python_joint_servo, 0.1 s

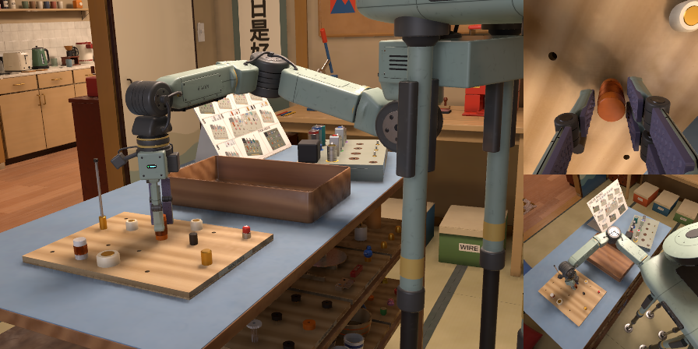R joints -13 106 -92 95 -74 87 54, 481 467 56, 0 0 -100, 80 -60 0, 31. Torso joints 618. Base. Camera -558 1004 439, 77 -59 -25, -62 -78 -4
arm.servo_j([-0.230, 1.847, -1.607, 1.654, -1.298, 1.514, 0.950])
arm.gripper.move(0.031)
torso.move(0.618)
base.move(0.000, 0.000, 0.000)

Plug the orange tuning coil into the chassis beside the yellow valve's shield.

arm.gripper.move(0.000)
